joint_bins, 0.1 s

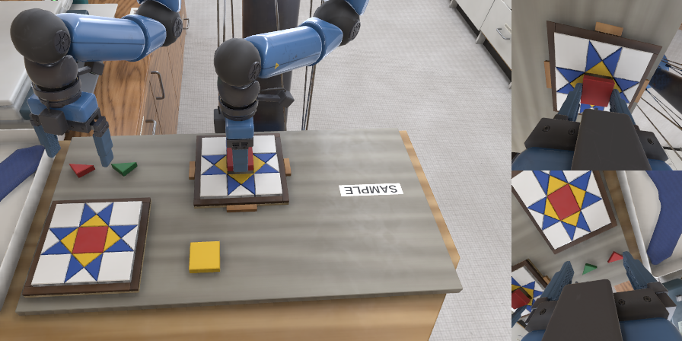R joints 21 11 110 0 -115 -10, 478 -366 128, 12 -5 -99, -18 -98 2, 94. L joints -40 17 92 0 -109 -46, 425 -75 69, 0 1 -100, -100 -7 0, 53. Torso joints 759. Base. Camera 957 -54 669, -63 2 -77, 0 100 2

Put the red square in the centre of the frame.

128 128 128 128 128 128 255 128 128 127 128 129 128 134 128 128 128 128
